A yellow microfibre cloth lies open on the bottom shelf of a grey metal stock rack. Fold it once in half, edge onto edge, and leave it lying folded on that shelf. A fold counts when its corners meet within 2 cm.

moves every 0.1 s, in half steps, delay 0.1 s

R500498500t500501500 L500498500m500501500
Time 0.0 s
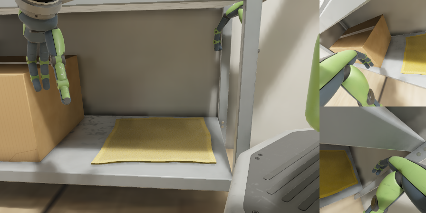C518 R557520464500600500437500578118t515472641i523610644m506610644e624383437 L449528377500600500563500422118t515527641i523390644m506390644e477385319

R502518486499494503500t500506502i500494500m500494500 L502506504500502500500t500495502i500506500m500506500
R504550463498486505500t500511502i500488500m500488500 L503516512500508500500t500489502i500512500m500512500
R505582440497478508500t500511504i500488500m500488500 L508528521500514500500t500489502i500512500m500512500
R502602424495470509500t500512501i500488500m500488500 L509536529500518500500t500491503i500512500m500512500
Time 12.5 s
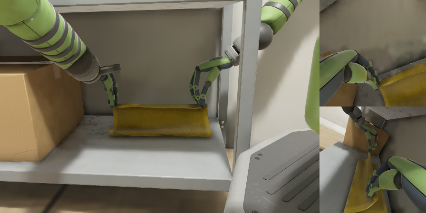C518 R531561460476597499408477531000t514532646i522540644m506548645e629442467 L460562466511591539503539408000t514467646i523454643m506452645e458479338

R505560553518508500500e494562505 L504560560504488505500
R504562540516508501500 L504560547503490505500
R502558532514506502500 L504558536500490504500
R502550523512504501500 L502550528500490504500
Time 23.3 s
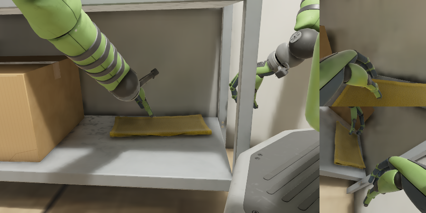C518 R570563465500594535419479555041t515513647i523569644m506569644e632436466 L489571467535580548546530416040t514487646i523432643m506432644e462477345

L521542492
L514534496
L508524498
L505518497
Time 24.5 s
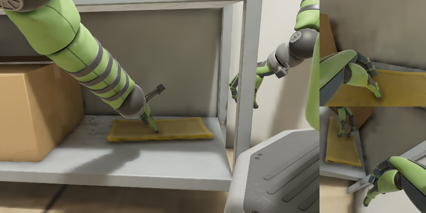C518 R570563465500594535419479555041t515513647i523569644m506569644e632436466 L491579454536581546547527416040t516487647i523432643m506432644e458480338

L493500428
L496498435
L497498451t499501499
L497498466
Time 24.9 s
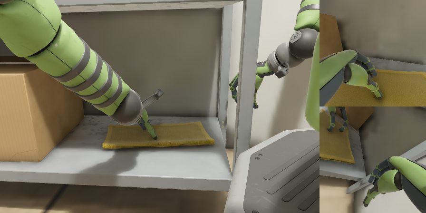C518 R570563465500594535419479555041t515513647i523569644m506569644e632436466 L490579444536581546547527416040t516487646i523432643m506432644e454479330

L500498480
L499498489
hold
hold
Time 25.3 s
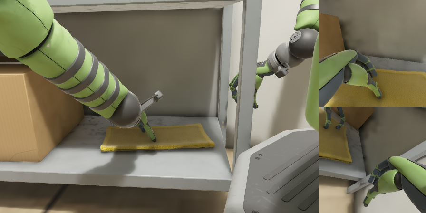C518 R570563465500594535419479555041t515513647i523569644m506569644e632436466 L489579441536581546547527416038t515485646i523432643m506432644e454479328

Lt499504499
hold
Rt500502500i500497500m500497500 L498498501t499500500i500502500m500502500
R494500501500494500500t500503500m500499499 L493492503501502497500t500496501m500501500
R487500502500490500500t500508501i499495499m500498500 L484488508501502493500t500499500m500502500
R478502501499482498500t500501500i500499500 L473482513500504491500t500496501i500501500
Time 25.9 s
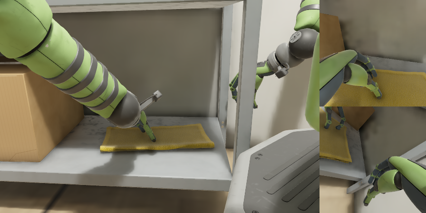C518 R569564466499594535418479553035t515516647i523565644m506567643e632436466 L489578442537580546547527416035t515484647i523434643m506433643e453479327

R472502502499476498500 L466480518498506487500t500492500i499504499m500503499
R466504503498472496500 L459480521498506486500t500501499i500500501m500501500
R461506503498468496500t500499500i500501500e490494498 L454482524499506485500t500503499i500499500
R454508502497464495500e486494498 L447484527498506486500m500499501
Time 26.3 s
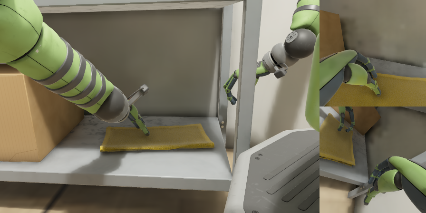C518 R564564466496594534411481541035t515516647i523565644m506566644e630434466 L483575445545578544546523414032t515482647i523435644m506435643e453483323

R450508502499460494500e488496499 L440486528496506486500
R445510501499456494500e484498499 L439490531494506487500
R444510502501454493500e477500498 L438492532493504490500
R441512501501452493500 L438494534492502493500
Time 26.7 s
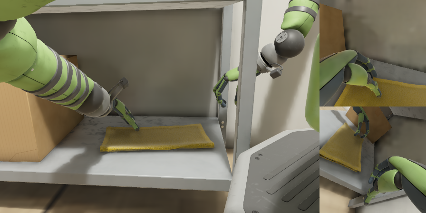C518 R555566466491594532403485519036t515516647i523566644m506566644e627434466 L474573450552576540544517412034t515483647i523434643m506434644e456492321

R441512501501452493500 L441494534491502495500
R440514500503454492500 L445496537488500497500
R441514501503454492500 L445496537487498502500
R443514501505456491500 L451496536485496505500
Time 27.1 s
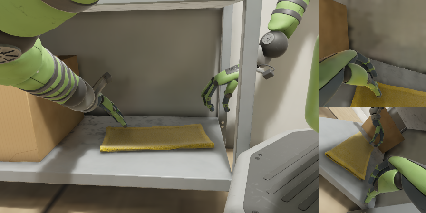C518 R545569466487594531401489493036t515516647i523566644m506566644e623435465 L465573455553577535544510411034t515483647i523434643m506434644e459493328

R445512500505458491500 L455496535484494508500
R450512497506462493500 L458494533482492509500
R453512498504466494500 L462494531483492510500
R459512497505470496500 L466494527483492510500
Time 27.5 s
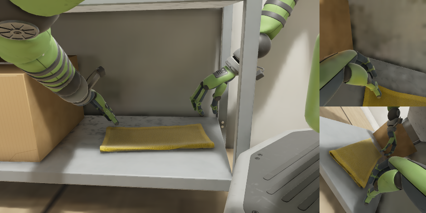C518 R537571466485594530404494471036t515516647i523566644m506566644e619439465 L458573460549582530547504412034t515483647i523434643m506434644e461486339

R463510497505474496500 L474494524485492510500
R471508498505478497500 L476494520486492509500
R477506498504482498500 L484494517488494508500
R485502501 L489496510
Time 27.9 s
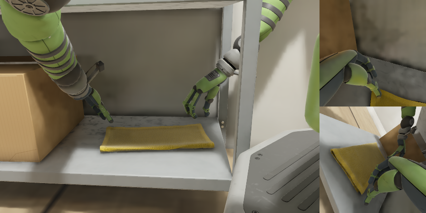C518 R531573466483594530409497459036t515516647i523566644m506566644e618443466 L453573464544586525550499414034t515483647i523434643m506434644e464480347

L494496505
hold
hold
hold
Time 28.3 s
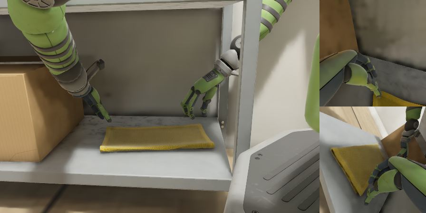C518 R530573466482594530410497457036t515516647i523566644m506566644e618444466 L452573464543587523551498414034t515483647i523434643m506434644e464479348

hold
hold
R499498498
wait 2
R503502496 L502504499
R505510496 L501512497
R504522494 L501524497
R504534494 L501532497
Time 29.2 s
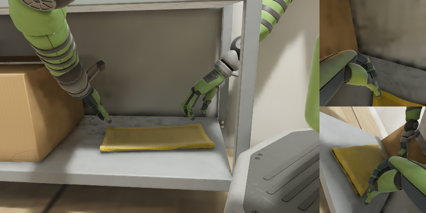C518 R530575465482594530410497457036t515516647i523566644m506566644e618445466 L452575464543587523551498414034t515483647i523434643m506434644e465481349

R505534496 L501536497
R503530496 L501532497
R501520497
hold
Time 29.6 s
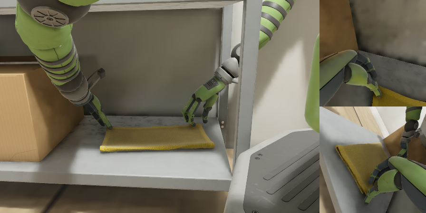C518 R531580465482594530410497457036t515516647i523566644m506566644e617450466 L453580464543587523551498414034t515483647i523434643m506434644e467486349

hold
hold
hold
L502492499t500502500
L504486498
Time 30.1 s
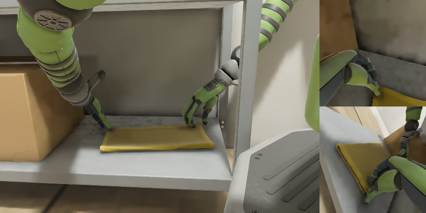C518 R531580465482594530410497457036t515516647i523566644m506566644e617450466 L453580464543587523551498414034t515483647i523434643m506434644e467486349

L508486498
L513492498
L513500498
L509508500t500499500
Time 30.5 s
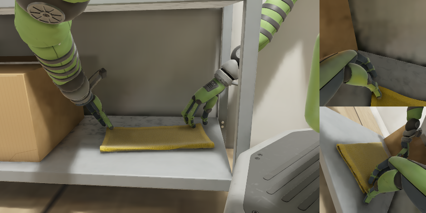C518 R531580465482594530410497457036t515516647i523566644m506566644e617450466 L454579464543587523551498414036t515485646i523434643m506434644e466484349

L504510500
hold
hold
hold
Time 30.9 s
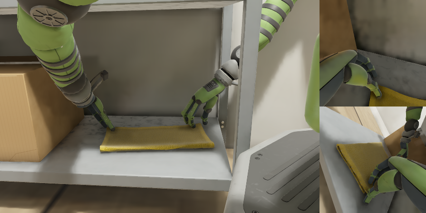C518 R531580465482594530410497457036t515516647i523566644m506566644e617450466 L455581464543587523551498414035t515484646i523434643m506434644e467485349

R499498498t500502500i500497500m500497500 L503498496t500497500i500502501m500503500
R496498497t500504500i500495500m500495500 L504498494t500495500i500504501m500505500
R494498496t500504500i500495500m500495500 L506498493t500495500i500504500m500505500
R492498497t500504500i500495500m500495500 L506498493t500495500i500506500m500505500
R492498497t500504500i500495500m500495500 L506498493t500495500i500506500m500505500
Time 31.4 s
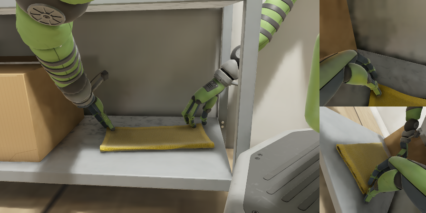C518 R530580464482594530410497457027t515519647i523561644m506561644e616450466 L455581463543587523551498414026t515480647i523438644m506439644e466484349

R493498494t500504500i500495500m500495500 L505498491t500495500i500505500m500505500
R493498494t500504500i500495500m500495500 L506498490t499495500i500506500m500506500
R493498494t500504500i500495500m500495500 L506498490t499495500i500506500m500506500
R491498495t500504500i500494500m500495500 L505498491t500495500i500506500m500506500
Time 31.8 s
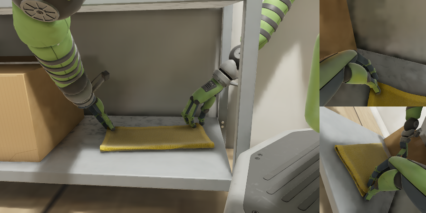C518 R529580464482594530410497457017t515524647i523555644m506555644e615450466 L456581462543587523551498414014t515474647i523445644m506446644e465483347

Rt500504500i500494500m500495500 L506498493i500506500m500506500
R492498497t500504500i500494500m500495500 L506498493t500496499i500506499m500506499
R494500496t500504500i500494500m500495500 L507498492t500496499i500506499m500506499
Rt500504499i500494499m500495500 Lt499496500i500506500m500506500
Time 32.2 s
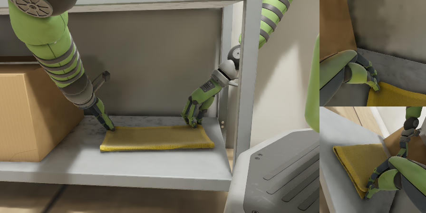C518 R528580463482594530410497457006t515528647i524549645m506549644e613450465 L457581461543587523551498414002t515470646i523453644m506452644e464482347

R496498497i499493499m500495500 L503496496t499495499
R499492498t500504499i499494499m500494499 L501490497t499499500i500501500m500502499
R500482496t500503500i499496498m500498499 L502482495t500492500i499503498m500503498
R499470489t500510500i498493497m500497498 L504468489t500486499i498506496m499506496
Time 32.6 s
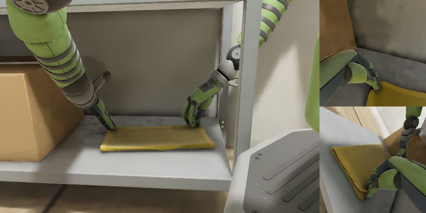C518 R527580463482594530410497457002t515528646i524545645m506544644e613449465 L457580460543587523551498414000t515469646i523456644m506454645e463480346

R499458483t501516499i497490495m500495497 L506456484t501482499i497508496m499508496
R499450474t501517499i496489495 L505448473
R499446470t501517499 L505448469t501484498m500508496
R499460474 L503460474
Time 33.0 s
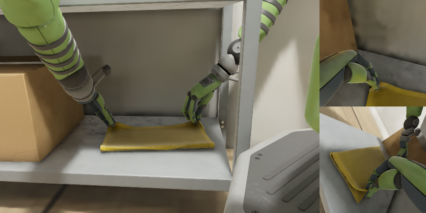C518 R527574460482594530410497457001t515529646i524545645m507544644e610441464 L458574457543587523551498414000t515467646i522458643m506453645e459470344

hold
L501490493
R501496497
hold
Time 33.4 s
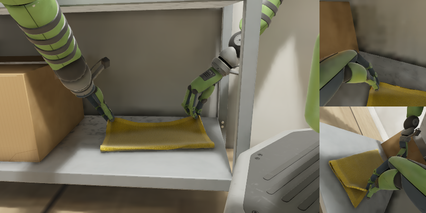C518 R527570457482594530410497457000t515529646i523545645m507544644e609438463 L458570455543587523551498414000t515467646i522458643m506453645e458466342

hold
R502490490500498500500 L502490490504500498500
R503480479 L503480479505502496500
R505466464499496503500 L504466461506502495500
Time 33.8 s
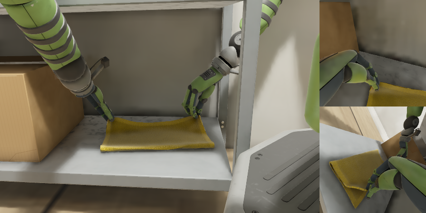C518 R527569456482594530410497456000t515529646i523545645m507544644e609436463 L458569453544587524551499414000t515467646i522458643m506453645e457466341

R506454453 L504454447507502492500
R508444441500498504500 L507442435507502492500
R507436430500498504500 L507434426507502492500
R508432423 L505430418506502493500
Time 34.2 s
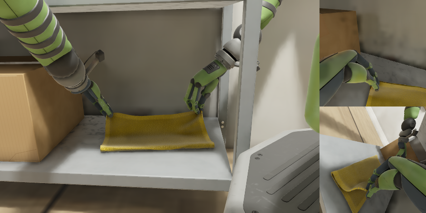C518 R528561447480593529411495455000t515529646i523545645m507544644e607428460 L459561444547584527550500413000t515467646i522458643m506453645e451460329

R508432419499498503500e485436474 L506428411506502493500
R505436413499498503500e479438470 L506430409
R506442411 L507438406505500496500
R505452416498498501500 L506450411
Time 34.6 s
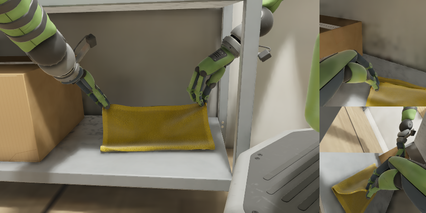C518 R529551434478593529411493454000t515529646i523545645m507544644e604417455 L460550430550582529550501413000t515467646i522458643m506453645e447450314

R505466422 L506464415
R505480436 L505478431501500497500
R505492449 L504492447
R502500477 L503498474
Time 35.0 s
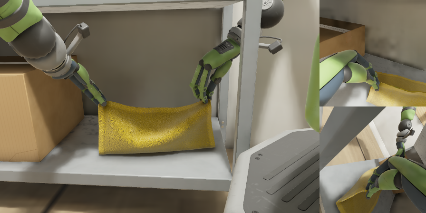C518 R529547423478593528412493454000t515529646i523545645m507544644e599412451 L461546418550581530550502413000t515467646i522458643m506453645e445445302

R501504502500502500500 L501502502500500500500
R499508527 L500506529498500501500
R497510546 L498510547499498503500
R498516561 L499516563497498504500
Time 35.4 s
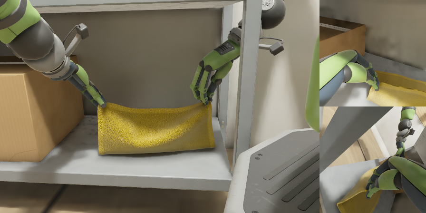C518 R529548425478593528411493454000t515529646i523545645m507544644e599413451 L461547421550581530550501413000t515467646i522458643m506453645e446446305

R496522571499502498500 L497522574497498504500
R497532579 L497532583495498504500
R495540584501502497500 L497540588
R495550584 L496552586496498506500
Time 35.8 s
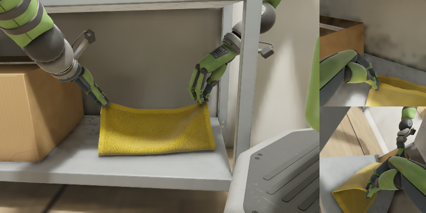C518 R528553437479594528411494455000t515529646i523545645m507544644e605419456 L460552433549582529551500414000t515467646i522458643m506453645e448449319

R496560581 L497562583
R497568574501502497500 L497570579496500506500
R498572570 L498574572496500506500
R499572563 L498574565496500506500
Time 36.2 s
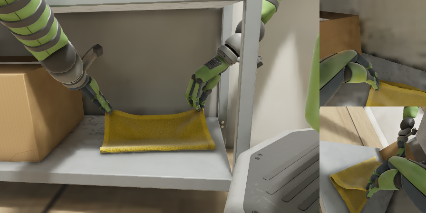C518 R528563449481594529411495456000t515529646i523545645m507544644e608430461 L459563446547584527551500414000t515467646i522458643m506453645e452460332

R501570557502502499500 L496570557495500504500
R500564547 L496564548495500504500
R500556538 L496556539495500504500e535566541
R501546526502500499500 L498546529496500506500e530552535
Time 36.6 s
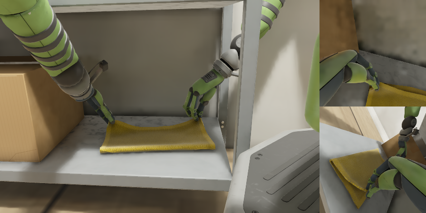C518 R528574458482594529410496456000t515529646i523545645m507544644e611442464 L459574454545586525551498414000t515467646i522458643m506453645e458472341

R500534520 L498536519
R501520511502500499500 L499522512497500504500
hold
hold
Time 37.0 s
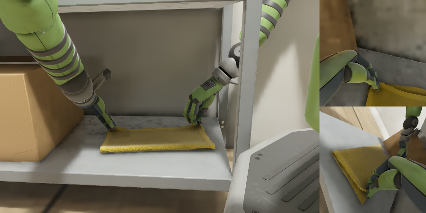C518 R528579460482594530410497456000t515529646i523545645m507544644e611447465 L458579457543587523551498414000t515467646i522458643m506453645e461477344

hold
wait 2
R499494503t501514500i498492496m499498498 L501494502t501487499i499504497m500505496
R500492504t501502500i500504498m500508499 L500490504t500500501i501492500m500495498
R500486504t500489501i500517500m500513499 L501486502t500515501i502479502m500487499
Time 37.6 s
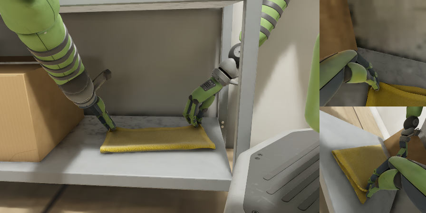C518 R528578460482594530410497456001t515530647i523546645m506545644e611446465 L458579457543587523551498414000t515467646i522458643m506452645e461477344

R502484504t500483500i500517499m500517499 L501482497t500521501i501482501m500481499
R501476502t500483500i500519500m500517501 L500476491t500520500i500482501m500483500
R503470501t500491499i500510500 L501470484t500509500m500491500
R506464499t500497500i500505500 L501464473t500502499
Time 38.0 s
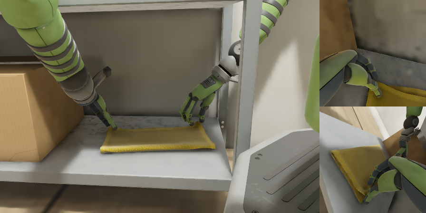C518 R528576461482594530410497456037t515514647i523566644m506565644e612444465 L458576457543587523551498414038t515486647i523435644m506432644e460473344

R512458501 L502460462502498499500
R517452503501500502500t500501500 L503456445
R524448504504500503500 L502454430
R531446505504500505500 L503452412504500498500t500501500
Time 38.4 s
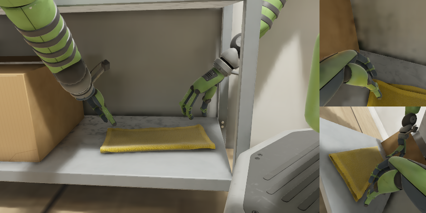C518 R530569461482594530410497456041t515513647i523569644m506568644e615437464 L458570450543587524551499414039t515486646i523432644m506431644e455462339

R538446506504500505500e552462502 L503452399
R545448510503500507500e563468503 L504454383503500496500
R549450510503500507500e572470503 L505456374503500496500
R552454511506500508500e573472501 L505462365505500496500
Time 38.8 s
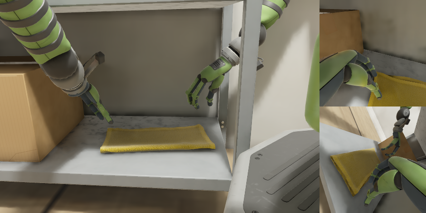C518 R536561463479592532410495456040t515513647i523569644m506568644e624431464 L459563434544586526552500414040t515487646i523432644m506431644e450450325

R553458510506500508500e572476499 L505466365505500496500
R553464510505500506500e570480498 L506470371505500496500
R549466510505500506500 L505472385503500496500
R541474507503500505500 L505480403503500496500
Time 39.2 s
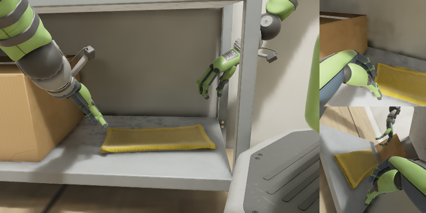C518 R544554464475590535410492456040t515513647i523569644m506568644e635427464 L459557413545585528552501415040t515487646i523432644m506431644e446444305

R531480505503500505500 L504484425
R520488504 L503492450
hold
hold
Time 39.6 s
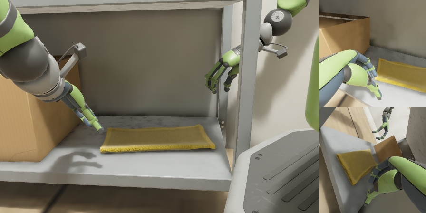C518 R548551466473589536411491456040t515513647i523569644m506568644e641426464 L460555402546584529552501415040t515487646i523432644m506431644e445443295

L501498497
hold
hold
hold
